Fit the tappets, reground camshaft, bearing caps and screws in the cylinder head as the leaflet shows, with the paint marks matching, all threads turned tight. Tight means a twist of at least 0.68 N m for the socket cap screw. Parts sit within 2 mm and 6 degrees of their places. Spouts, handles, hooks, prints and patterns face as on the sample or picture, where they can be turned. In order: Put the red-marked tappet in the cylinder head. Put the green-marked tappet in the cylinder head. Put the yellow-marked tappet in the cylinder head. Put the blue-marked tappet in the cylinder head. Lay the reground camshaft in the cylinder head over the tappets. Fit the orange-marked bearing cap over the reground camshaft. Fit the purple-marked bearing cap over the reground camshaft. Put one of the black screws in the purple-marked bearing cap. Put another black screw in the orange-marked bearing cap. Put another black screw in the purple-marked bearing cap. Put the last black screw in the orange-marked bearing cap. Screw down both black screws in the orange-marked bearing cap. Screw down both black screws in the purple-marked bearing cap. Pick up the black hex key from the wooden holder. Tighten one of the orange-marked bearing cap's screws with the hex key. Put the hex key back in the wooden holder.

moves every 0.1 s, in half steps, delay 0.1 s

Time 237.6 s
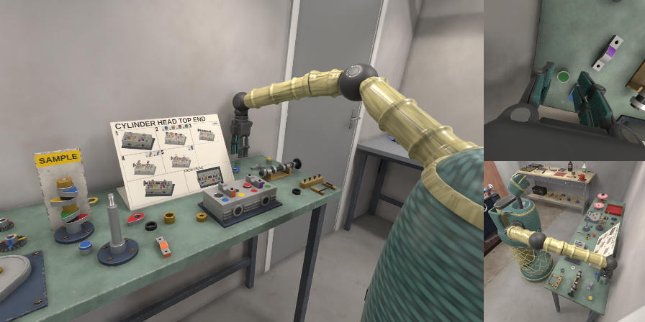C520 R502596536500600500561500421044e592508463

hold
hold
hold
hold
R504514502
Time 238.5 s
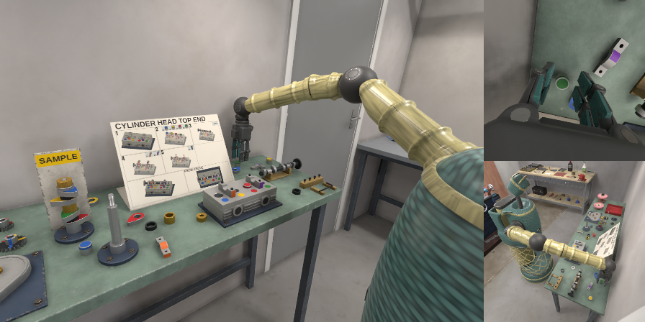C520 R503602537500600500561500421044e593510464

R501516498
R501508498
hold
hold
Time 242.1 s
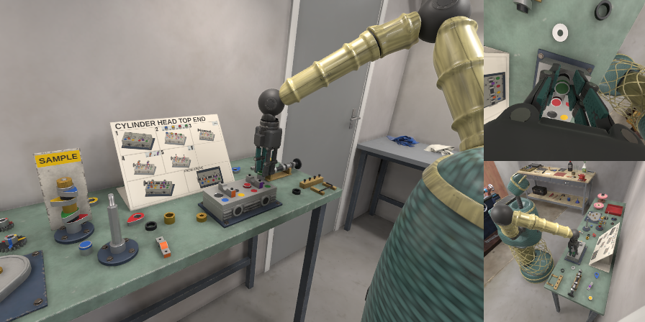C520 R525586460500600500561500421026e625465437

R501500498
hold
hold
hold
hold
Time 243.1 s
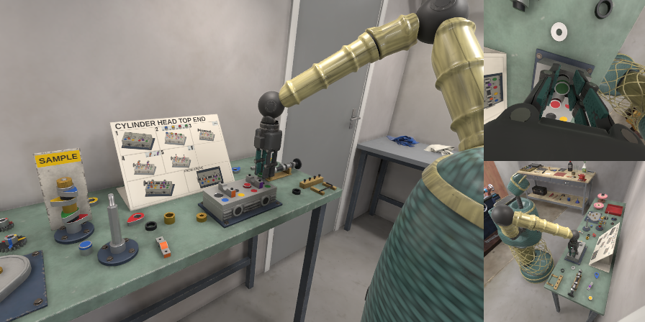C520 R525587460500600500561500421026e624466437

R501510498
R501510498
R498510499
R500510500
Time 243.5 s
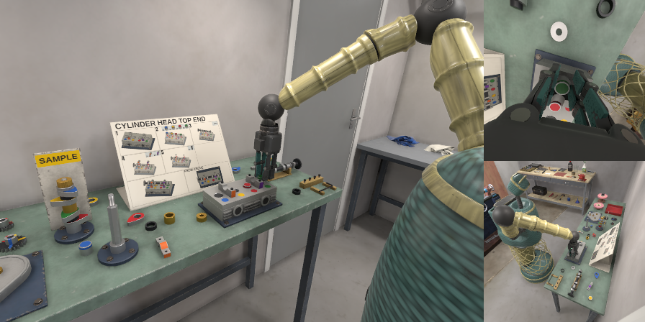C520 R525589460500600500561500421026e623467438

R500510500
R500508500
R500510500
R500510500
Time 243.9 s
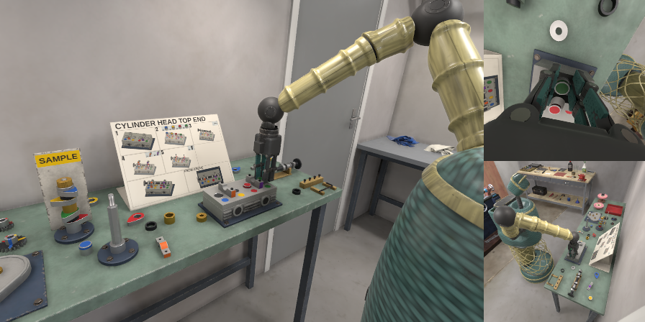C520 R525592460500600500561500421026e623467439

hold
hold
R500500500500498500518
hold
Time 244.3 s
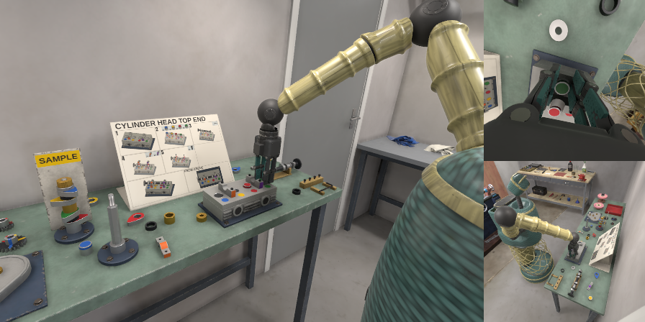C520 R525593460500600500561500421026e622468439

hold
hold
hold
hold
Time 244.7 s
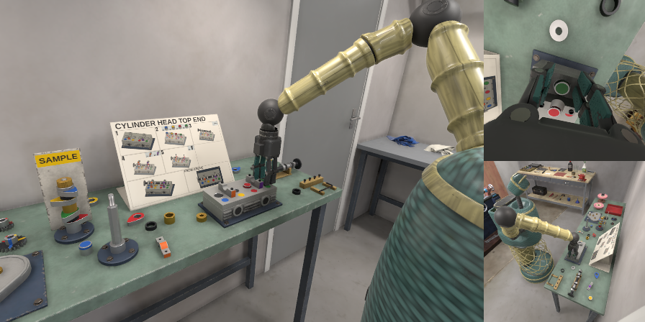C520 R525593460500600500562500421044e622468439

R501480513
R505462530
R510468558
R515484584
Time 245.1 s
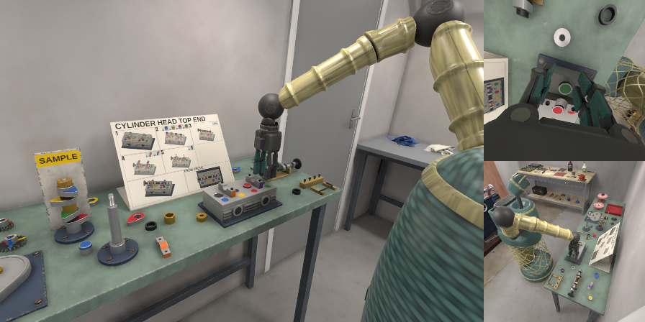C520 R526588465500600500562500421044e625468439

R516498598
R518504598
R518508596
R518508598
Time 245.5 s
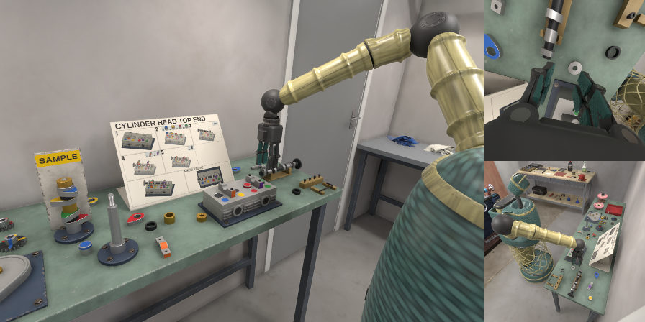C520 R530588489500600499562499421044e629476447

R515510599
R515508599503502499500
R516508598
R516508596
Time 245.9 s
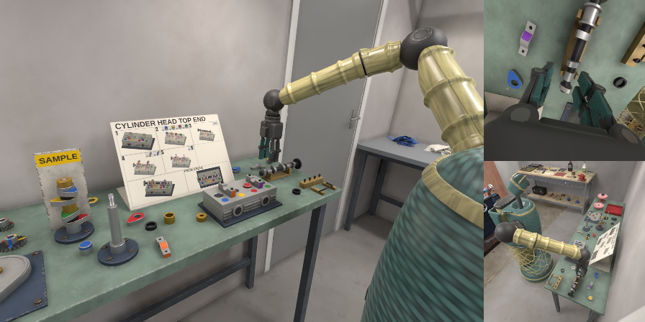C520 R534590511500600499561499421044e628484454

R516508598
R516508598
R516508598
R515508595
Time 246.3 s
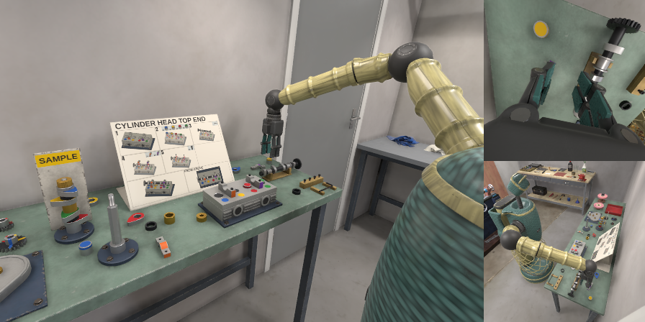C520 R538591533500600499561499421044e625494461

R514512586
R512514574
R508516553
R503516534
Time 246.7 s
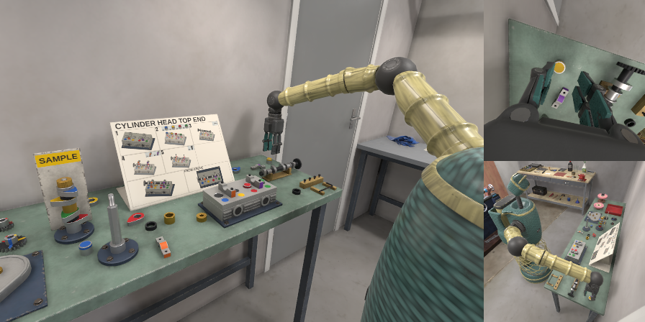C520 R541594548500600499561499421044e622502465

R500510515
R499504502
hold
hold
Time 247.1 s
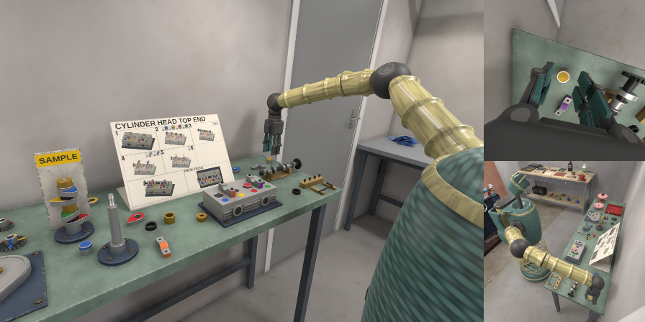C520 R541596551500600500561500421044e620505467

hold
hold
hold
R503514503
R506528507
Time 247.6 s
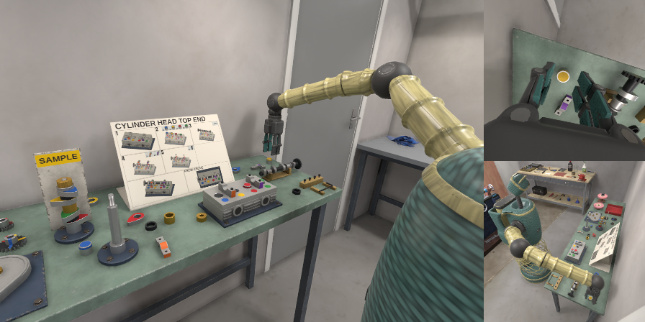C520 R541597552500600500561500421044e620506467

R507534505
R504532502
R501524498
R498516499
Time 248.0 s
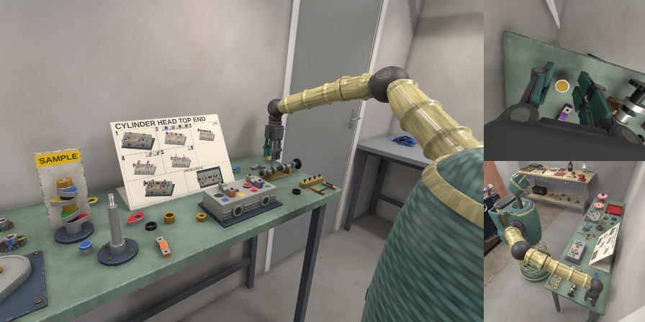C520 R542604553500600500561500421044e620509469

hold
hold
R499498497
hold
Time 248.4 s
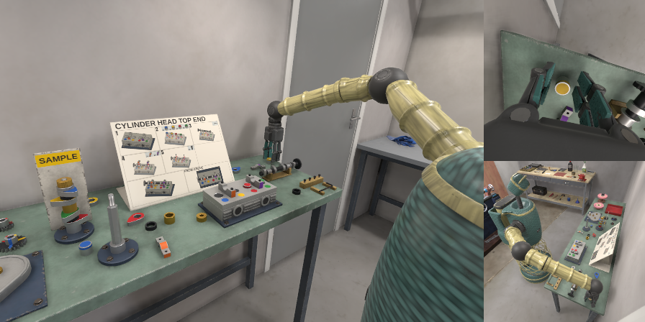C520 R542605553500600500561500421044e620510469

R501498498500500500460
R501498498500500500460
R500500500500500500460
R498500499
